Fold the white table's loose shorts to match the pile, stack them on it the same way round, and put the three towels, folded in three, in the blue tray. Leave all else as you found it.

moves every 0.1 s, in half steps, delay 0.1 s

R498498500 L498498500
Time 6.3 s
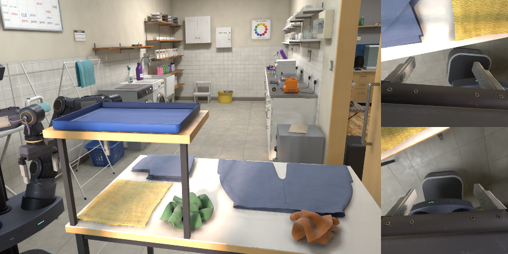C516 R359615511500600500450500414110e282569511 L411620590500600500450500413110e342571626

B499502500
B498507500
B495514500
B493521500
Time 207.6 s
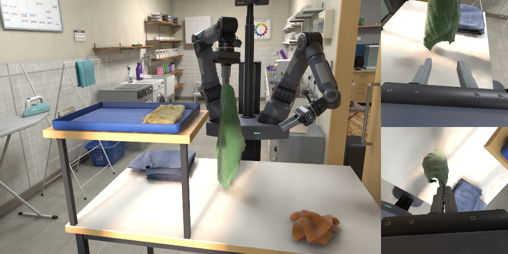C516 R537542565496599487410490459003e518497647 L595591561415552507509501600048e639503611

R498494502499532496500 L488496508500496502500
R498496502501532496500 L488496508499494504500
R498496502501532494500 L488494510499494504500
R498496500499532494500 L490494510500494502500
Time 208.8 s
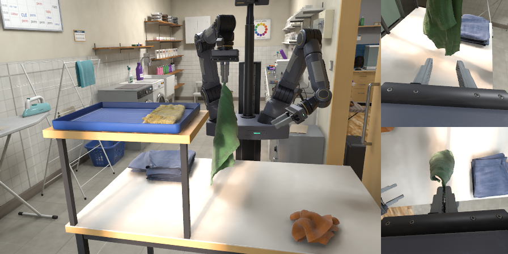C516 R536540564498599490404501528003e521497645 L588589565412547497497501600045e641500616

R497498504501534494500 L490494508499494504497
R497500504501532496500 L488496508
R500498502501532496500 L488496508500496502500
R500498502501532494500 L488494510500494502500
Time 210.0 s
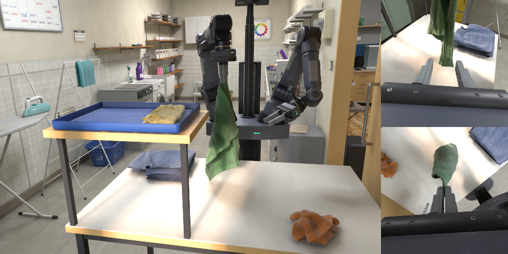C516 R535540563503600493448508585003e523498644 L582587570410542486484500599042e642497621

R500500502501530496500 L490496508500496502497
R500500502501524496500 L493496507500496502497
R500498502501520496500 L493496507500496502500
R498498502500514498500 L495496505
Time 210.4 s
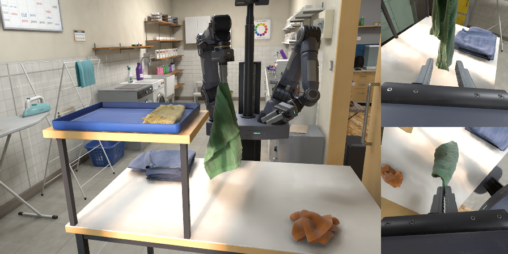C516 R535540563505600493466508594003e523498644 L580586571410541483482500598039e642496622

R498500502500510498500 L497498506500498500500
L497498504
R500498502500502500500
hold
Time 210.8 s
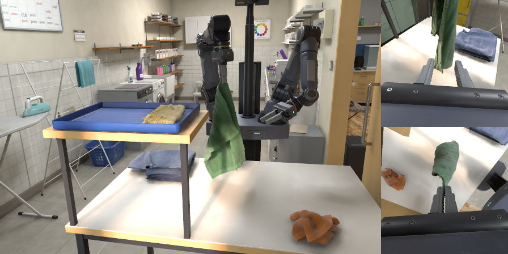C516 R535540563505600493472508596003e523498643 L579586571410541482480500598039e642496623

hold
hold
hold
hold
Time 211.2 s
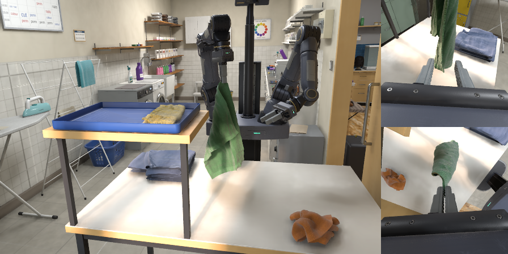C516 R535540563505600493472508596003e523498643 L579586571410541482480500598039e642496623

hold
hold
hold
hold
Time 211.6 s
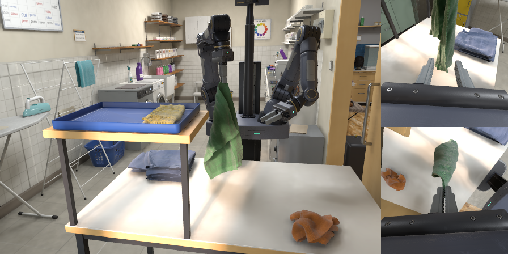C516 R535540563505600493472508596003e523498643 L579586571410541482480500598039e642496623

hold
hold
hold
hold
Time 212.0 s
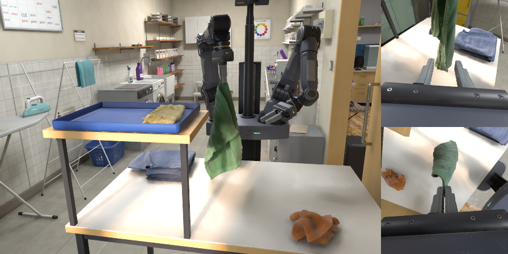C516 R535540563505600493472508596003e523498643 L579586571410541482480500598039e642496623

hold
hold
hold
hold
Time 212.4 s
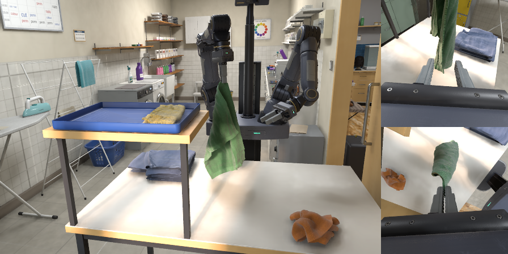C516 R535540563505600493472508596003e523498643 L579586571410541482480500598039e642496623

hold
hold
hold
hold
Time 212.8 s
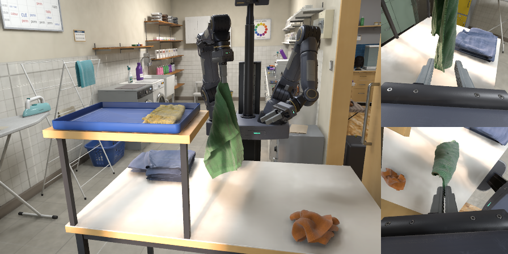C516 R535540563505600493472508596003e523498643 L579586571410541482480500598039e642496623

hold
hold
hold
hold
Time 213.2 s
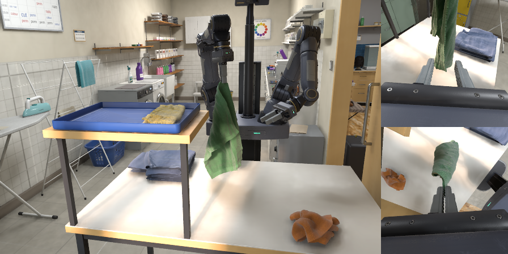C516 R535540563505600493472508596003e523498643 L579586571410541482480500598039e642496623

hold
hold
hold
hold
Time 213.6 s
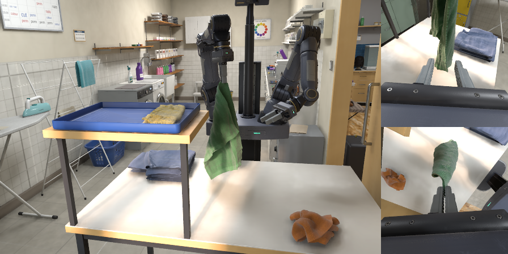C516 R535540563505600493472508596003e523498643 L579586571410541482480500598039e642496623

hold
hold
hold
hold
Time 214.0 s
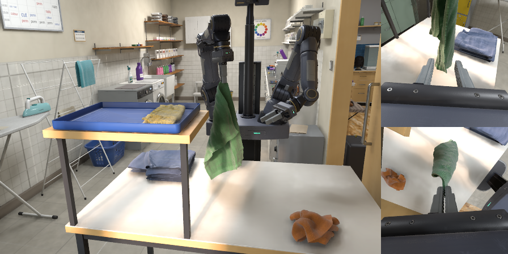C516 R535540563505600493472508596003e523498643 L579586571410541482480500598039e642496623

hold
hold
hold
hold
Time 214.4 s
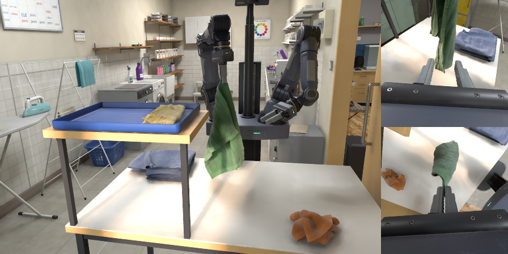C516 R535540563505600493472508596003e523498643 L579586571410541482480500598039e642496623

hold
hold
hold
hold
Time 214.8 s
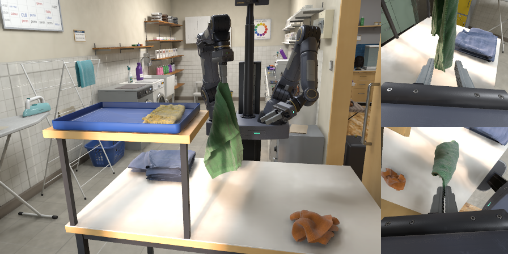C516 R535540563505600493472508596003e523498643 L579586571410541482480500598039e642496623

hold
hold
hold
hold
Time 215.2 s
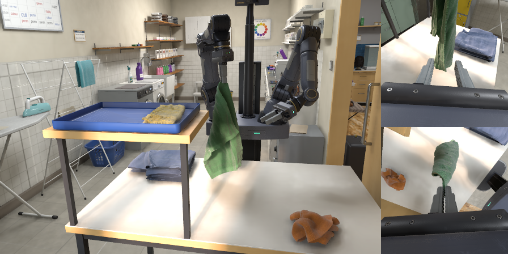C516 R535540563505600493472508596003e523498643 L579586571410541482480500598039e642496623

hold
hold
hold
hold
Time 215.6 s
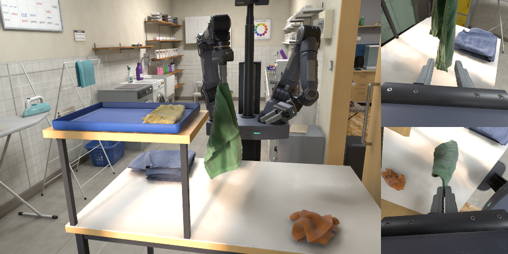C516 R535540563505600493472508596003e523498643 L579586571410541482480500598039e642496623

hold
hold
hold
hold
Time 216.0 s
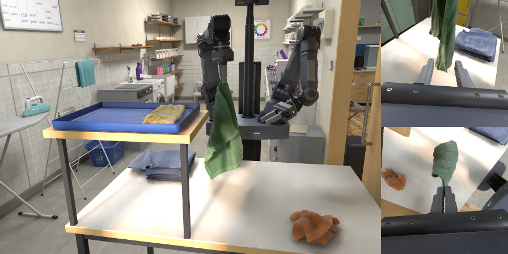C516 R535540563505600493472508596003e523498643 L579586571410541482480500598039e642496623

hold
hold
hold
hold
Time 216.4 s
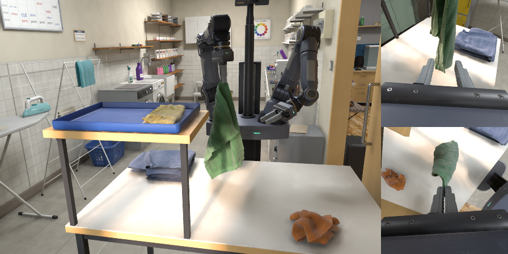C516 R535540563505600493472508596003e523498643 L579586571410541482480500598039e642496623

hold
hold
hold
hold
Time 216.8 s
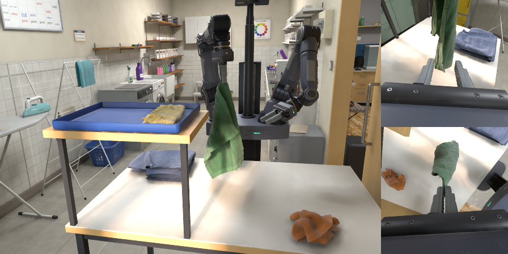C516 R535540563505600493472508596003e523498643 L579586571410541482480500598039e642496623

hold
hold
hold
hold
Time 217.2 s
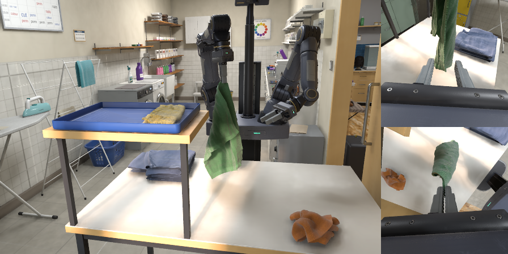C516 R535540563505600493472508596003e523498643 L579586571410541482480500598039e642496623

hold
hold
hold
hold
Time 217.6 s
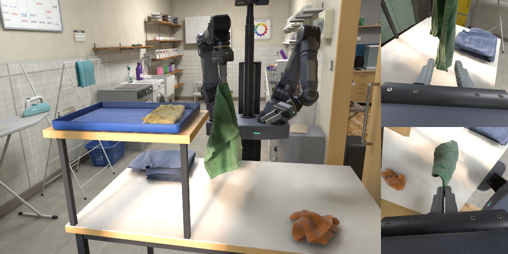C516 R535540563505600493472508596003e523498643 L579586571410541482480500598039e642496623

hold
hold
hold
hold
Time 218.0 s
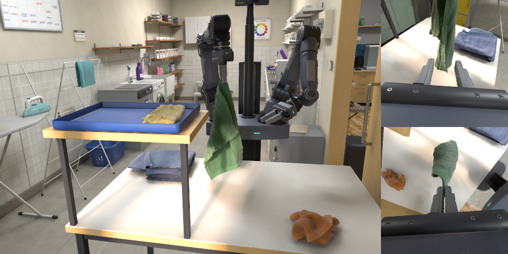C516 R535540563505600493472508596003e523498643 L579586571410541482480500598039e642496623

hold
hold
hold
hold
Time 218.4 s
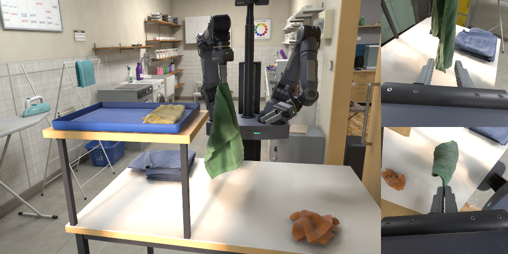C516 R535540563505600493472508596003e523498643 L579586571410541482480500598039e642496623

hold
hold
hold
hold
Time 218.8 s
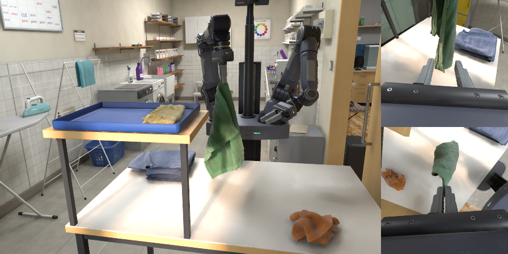C516 R535540563505600493472508596003e523498643 L579586571410541482480500598039e642496623

hold
hold
hold
hold
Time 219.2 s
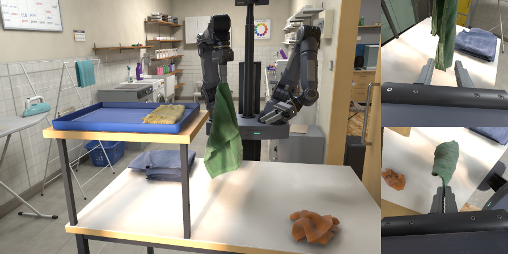C516 R535540563505600493472508596003e523498643 L579586571410541482480500598039e642496623

hold
hold
hold
hold
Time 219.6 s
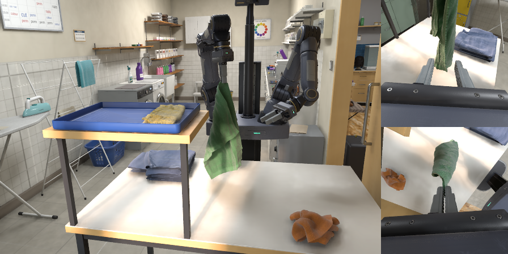C516 R535540563505600493472508596003e523498643 L579586571410541482480500598039e642496623

hold
hold
hold
hold
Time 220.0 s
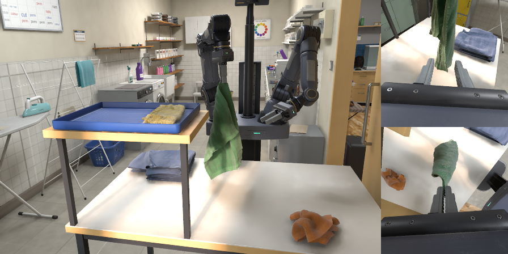C516 R535540563505600493472508596003e523498643 L579586571410541482480500598039e642496623

hold
hold
hold
hold
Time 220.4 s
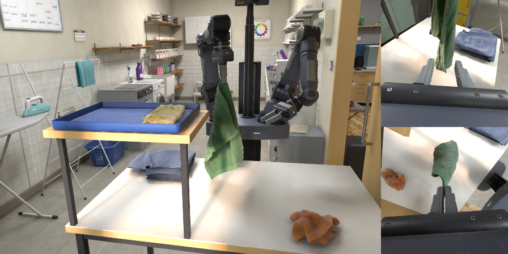C516 R535540563505600493472508596003e523498643 L579586571410541482480500598039e642496623

hold
hold
hold
hold
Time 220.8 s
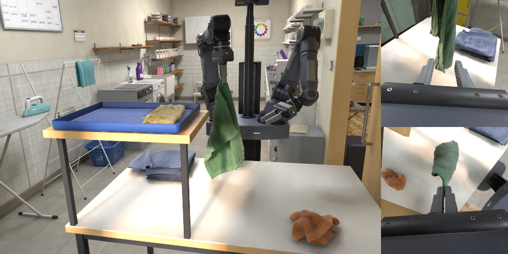C516 R535540563505600493472508596003e523498643 L579586571410541482480500598039e642496623

hold
hold
hold
hold
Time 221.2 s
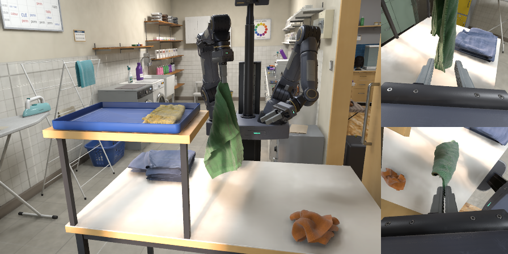C516 R535540563505600493472508596003e523498643 L579586571410541482480500598039e642496623

hold
hold
hold
hold
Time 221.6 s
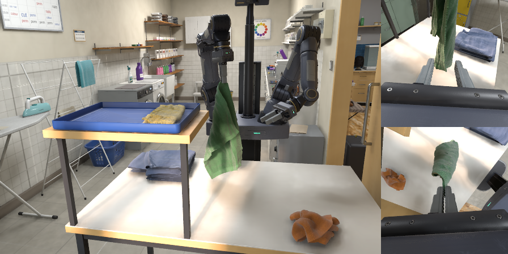C516 R535540563505600493472508596003e523498643 L579586571410541482480500598039e642496623

hold
hold
hold
hold
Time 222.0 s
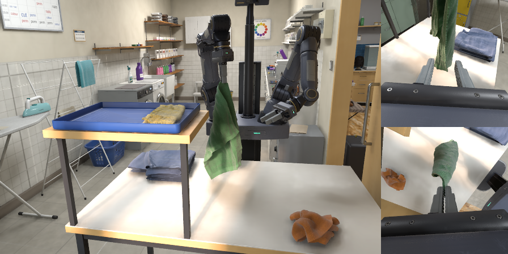C516 R535540563505600493472508596003e523498643 L579586571410541482480500598039e642496623

hold
hold
hold
hold
hold
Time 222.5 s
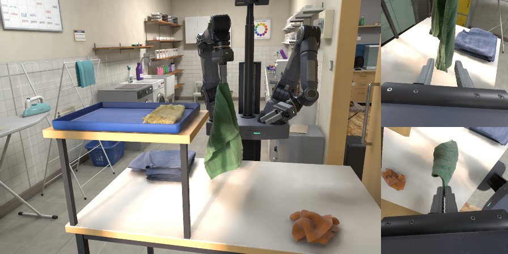C516 R535540563505600493472508596003e523498643 L579586571410541482480500598039e642496623

hold
hold
hold
hold
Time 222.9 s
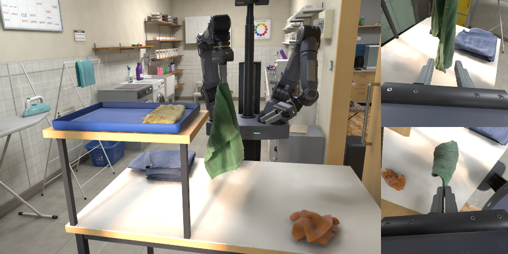C516 R535540563505600493472508596003e523498643 L579586571410541482480500598039e642496623

hold
hold
hold
hold
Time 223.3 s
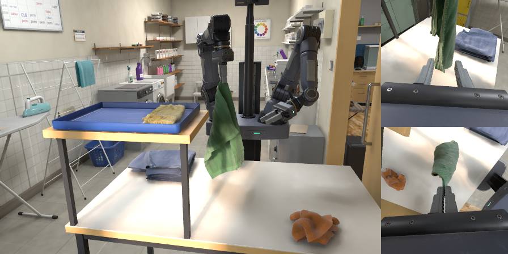C516 R535540563505600493472508596003e523498643 L579586571410541482480500598039e642496623

hold
hold
hold
hold
